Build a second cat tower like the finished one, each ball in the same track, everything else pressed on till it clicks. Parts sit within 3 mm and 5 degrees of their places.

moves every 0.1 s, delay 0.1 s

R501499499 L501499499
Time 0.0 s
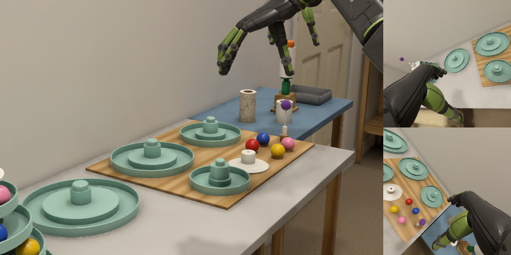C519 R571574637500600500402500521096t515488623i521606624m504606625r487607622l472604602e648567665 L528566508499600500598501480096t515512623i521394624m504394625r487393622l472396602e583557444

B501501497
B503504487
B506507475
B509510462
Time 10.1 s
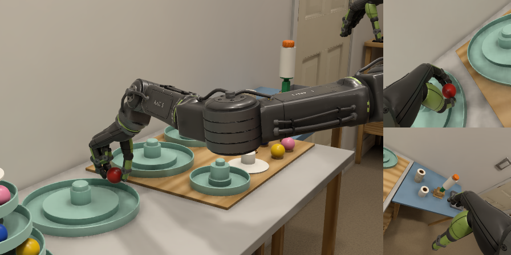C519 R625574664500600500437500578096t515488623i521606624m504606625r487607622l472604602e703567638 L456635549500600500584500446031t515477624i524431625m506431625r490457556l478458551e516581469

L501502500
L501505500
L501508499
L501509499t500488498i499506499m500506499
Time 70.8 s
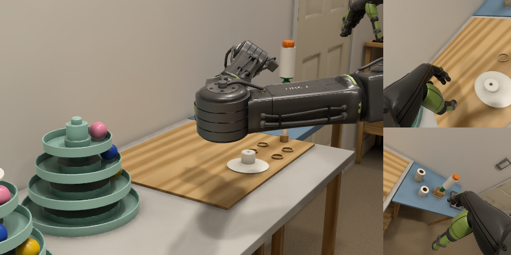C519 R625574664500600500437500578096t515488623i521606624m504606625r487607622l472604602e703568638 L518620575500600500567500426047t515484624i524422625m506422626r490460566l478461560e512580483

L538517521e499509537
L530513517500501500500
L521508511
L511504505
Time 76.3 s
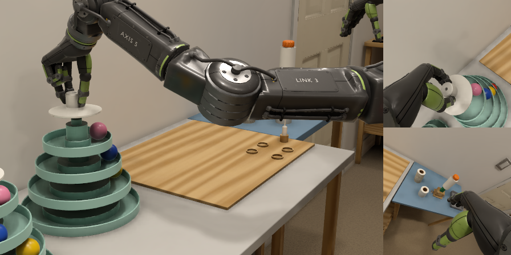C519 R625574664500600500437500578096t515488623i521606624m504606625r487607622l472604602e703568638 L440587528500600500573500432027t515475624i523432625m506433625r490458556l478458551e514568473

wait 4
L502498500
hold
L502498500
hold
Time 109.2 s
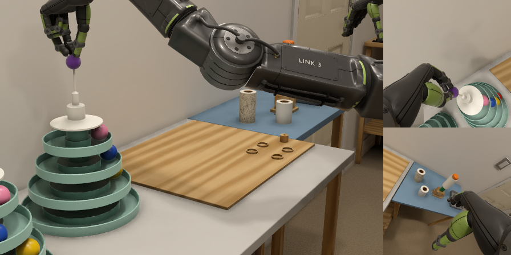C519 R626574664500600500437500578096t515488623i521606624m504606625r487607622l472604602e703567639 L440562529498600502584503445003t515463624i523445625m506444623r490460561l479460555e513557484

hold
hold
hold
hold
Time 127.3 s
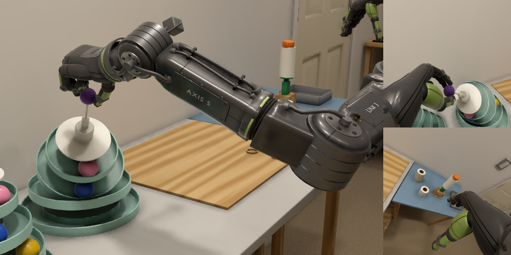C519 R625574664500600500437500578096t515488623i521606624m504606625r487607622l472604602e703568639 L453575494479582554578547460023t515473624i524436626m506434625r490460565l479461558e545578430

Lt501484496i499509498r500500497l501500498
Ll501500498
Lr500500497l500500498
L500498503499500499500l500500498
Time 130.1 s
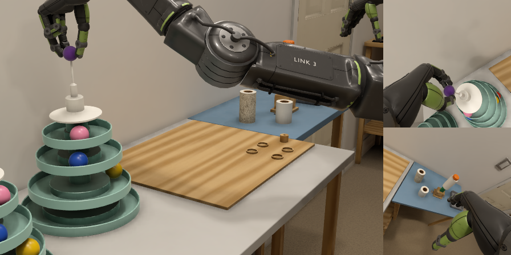C519 R625574664500600500437500578096t515488623i521606624m504606625r487607622l472604602e703568639 L439562529500600500584500446023t516473624i524436625m507434625r490457556l478458551e514555485

hold
hold
hold
hold
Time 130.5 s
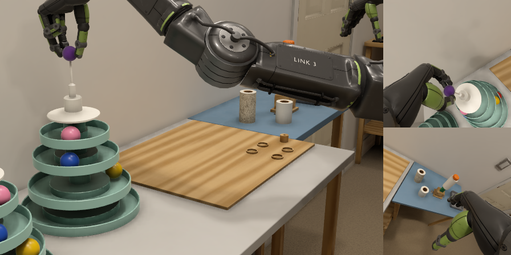C519 R625574664500600500437500578096t515488623i521606624m504606625r487607622l472604602e703568639 L439562529500600500584500446023t516473624i524436625m507434625r490457556l478458551e514555485

hold
L503497499
hold
hold
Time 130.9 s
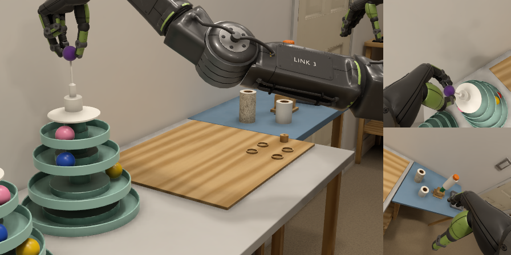C519 R625574664500600500437500578096t515488623i521606624m504606625r487607622l472604602e703568639 L439562529500600500584500446023t516473624i524436625m507434625r490457556l478458551e514555485

hold
hold
hold
Lt501484496m499507498
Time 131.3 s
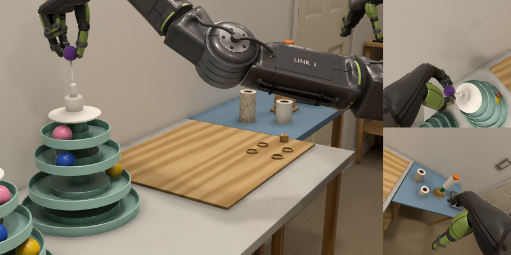C519 R625574664500600500437500578096t515488623i521606624m504606625r487607622l472604602e703568639 L439562529500600500584500446023t516473624i524436625m507434625r490457556l478458551e514555485

hold
hold
hold
hold
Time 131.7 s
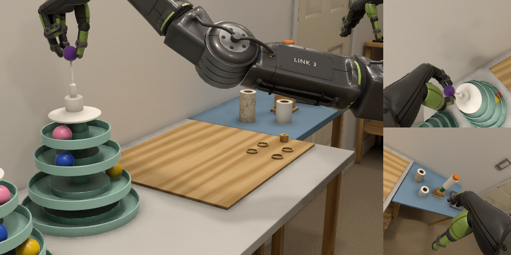C519 R625574664500600500437500578096t515488623i521606624m504606625r487607622l472604602e703568639 L439562529500600500584500446023t516473624i524436625m506434626r490457556l478458551e514555485

hold
hold
hold
hold
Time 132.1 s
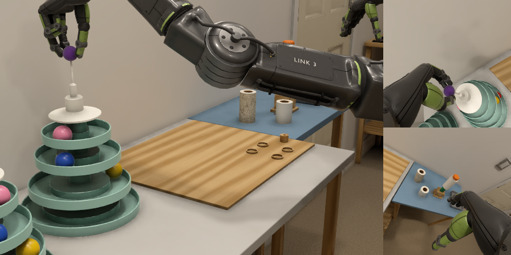C519 R625574664500600500437500578096t515488623i521606624m504606625r487607622l472604602e703568639 L439562529500600500584500446023t516473624i524436625m506434626r490457556l478458551e514555485

hold
hold
Lt500484495
L502497499
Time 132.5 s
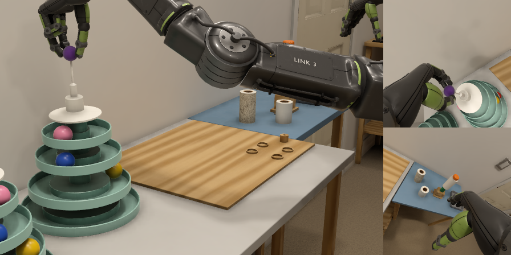C519 R625574664500600500437500578096t515488623i521606624m504606625r487607622l472604602e703568639 L439562529500600500584500446023t516473624i524436625m506434626r490457556l478458551e514555485

L502497498
hold
L502498497
L502498496
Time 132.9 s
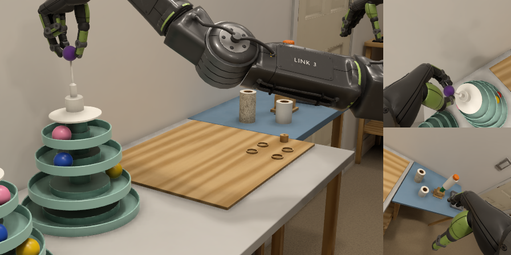C519 R625574664500600500437500578096t515488623i521606624m504606625r487607622l472604602e703568639 L439561528500600500584500446023t515473624i524436625m506434626r490457556l478458551e514555484

L502499497
L502499498
L502500499
L502502500
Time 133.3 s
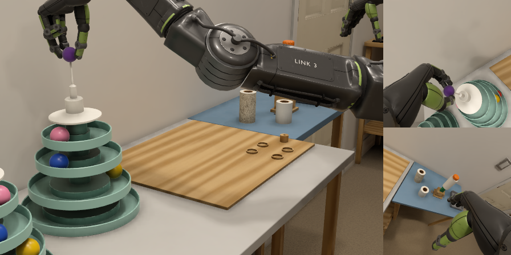C519 R625574664500600500437500578096t515488623i521606624m504606625r487607622l472604602e703568639 L439562527500600500584500446023t515473624i524436625m506434626r490457556l478458551e514556483

L501503500
L501503499
hold
hold
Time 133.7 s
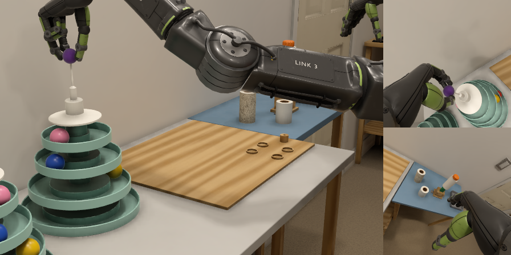C519 R625574664500600500437500578096t515488623i521606624m504606625r487607622l472604602e703568639 L440563527499600500584501446023t515473624i524436625m506434625r490457556l478458551e514557482

hold
hold
hold
hold
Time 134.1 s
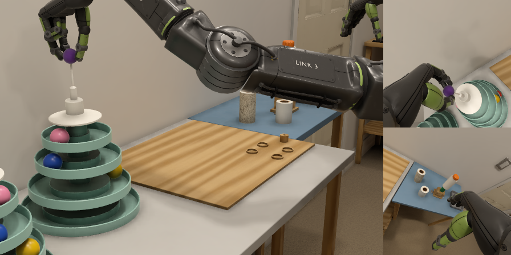C519 R625574664500600500437500578096t515488623i521606624m504606625r487607622l472604602e703568639 L440563527499600500584501446023t514473624i524436625m506434625r490457556l478458551e514557482

hold
L500500499
L500498500
L501497500
L502495500
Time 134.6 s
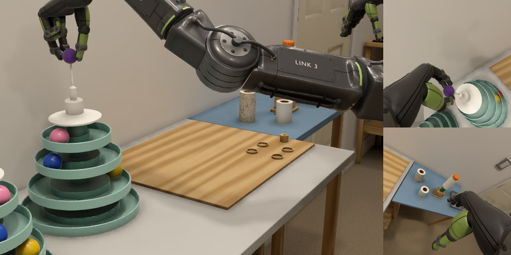C519 R625574664500600500437500578096t515488623i521606624m504606625r487607622l472604602e703568639 L439563527500600500584500446023t515473624i524436625m506434625r490457556l478458551e514557483

L502495500
L502496501500500500500
hold
L502498501
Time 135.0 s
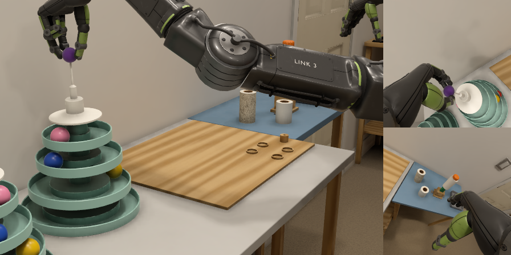C519 R625574664500600500437500578096t515488623i521606624m504606625r487607622l472604602e703568639 L439562527500600500584500446023t515473624i524436625m506434626r490457556l478458551e514556484

L501500501t502484496m500508497e502499497
L501501500
L502501499
L502502500
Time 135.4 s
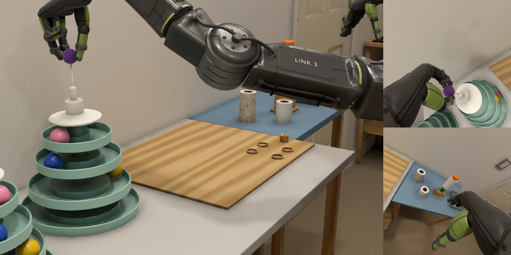C519 R625574664500600500437500578096t515488623i521606624m504606625r487607622l472604602e703568639 L439563528500600500584500446023t515473624i524436625m506434626r490457556l478458551e514556483

hold
hold
hold
L503498501
L504499502
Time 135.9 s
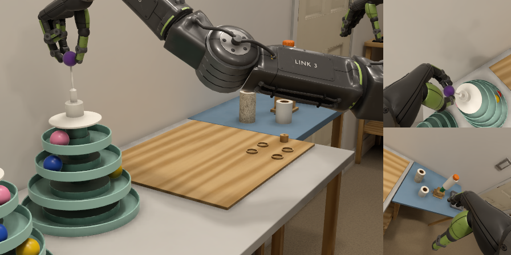C519 R625574664500600500437500578096t515488623i521606624m504606625r487607622l472604602e703568639 L439564528500600500584500446023t515473624i524436625m506434625r490457556l478458551e514557482

L504500502
L504501502
L503501501
L502501500
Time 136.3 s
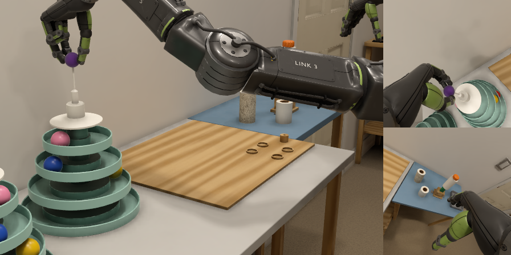C519 R625574664500600500437500578096t515488623i521606624m504606625r487607622l472604602e703568639 L440565529500600500584500446023t515473624i524436625m506434625r490457556l478458551e514558481

L502500500
L502500499
hold
L501500499
hold
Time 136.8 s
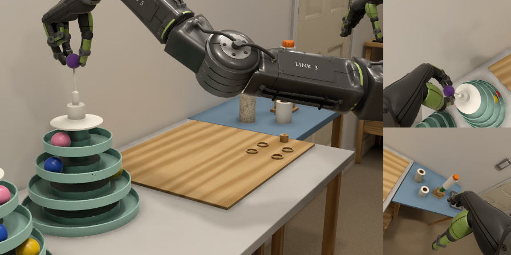C519 R625574664500600500437500578096t515488623i521606624m504606625r487607622l472604602e703568639 L440566529500600500584500446023t515473624i524436625m506434625r490457556l478458551e514558481

hold
L501498499
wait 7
Lt502488497i499505499m500505498
L501500500t501497500i500502500m500502500
L501501500t500501500i500499500m500499500
Lt500503500i500497500m500497500
Lt500505500i500493500m500494500
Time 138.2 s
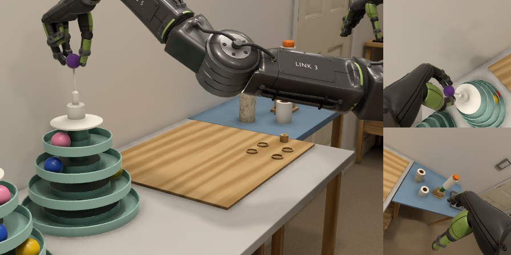C519 R625574664500600500437500578096t515488623i521606624m504606625r487607622l472604602e703568639 L440566529500600500584500446025t515475624i524435626m506433626r490457556l478458551e514558481

Lt500506500i499491500m500493500r500502503l500501501
Lt500504500i500494500m500495500r500502507l501502505
Lt500501500m500498500r500501505l500502504
Lr500500503l501502506
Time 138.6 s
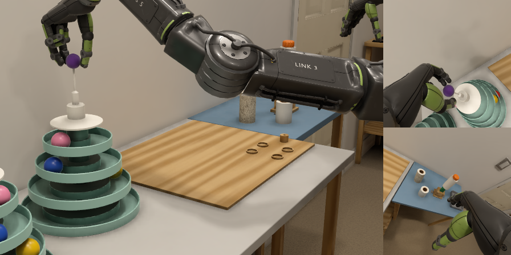C519 R625574664500600500437500578096t515488623i521606624m504606625r487607622l472604602e703568639 L440566529500600500584500446038t515480624i524427626m506426626r490459560l478460554e514558481

L502499500m500501500r500500502
Ll501501504
Lr500500502
Lr500500502
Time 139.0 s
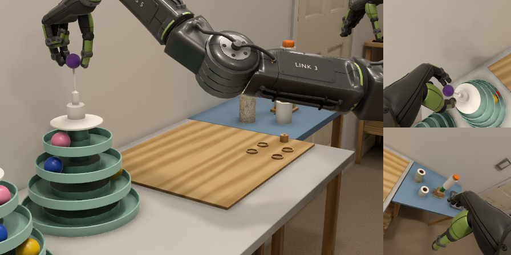C519 R625574664500600500437500578096t515488623i521606624m504606625r487607622l472604602e703568639 L440566529500600500584500446037t515479624i524427626m506427625r490459564l479461559e514559481

L501496499r500500502
L501492499
L501488499
L501486498t500495500i499506500m500505500
L501486499
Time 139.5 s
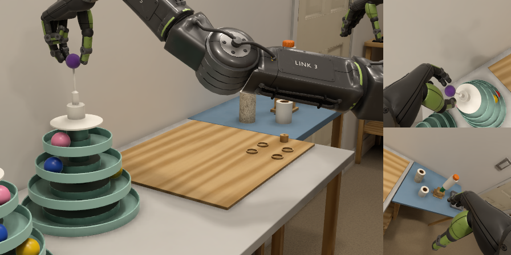C519 R625574664500600500437500578096t515488623i521606624m504606625r487607622l472604602e703568639 L440564529500600500584500446037t515479624i524427626m506427625r490459565l479461559e514557482

L501488499t500495500i500506500m500505500
L501491500t500496500i500506500m500505500
L501494500t500496500i500506500m500505500
Lt500496500i500506500m500506500
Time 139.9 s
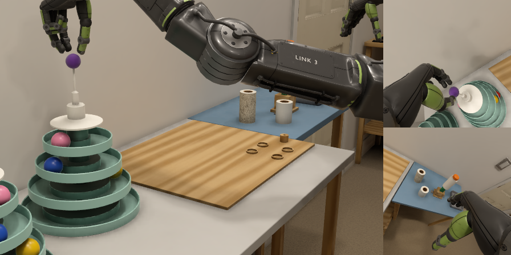C519 R625574664500600500437500578096t515488623i521606624m504606625r487607622l472604602e703568639 L440559528500600500584500446025t515474624i524434626m506433626r490459565l479461559e514554485

Lt500495500i500506500m500506500
Lt500495500i500506500m500506500
Lt500495500m500505500
Lt500495500
